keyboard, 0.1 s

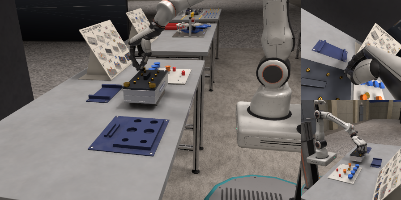R -56 362 1349, -1 100 0, -86 -1 50, 0, tips 36 63 172, 33 78 176, 9 85 178, -14 61 79, -31 59 72. Base. Camera 468, -1 37 93, 100 4 0

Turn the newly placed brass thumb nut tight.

> e4
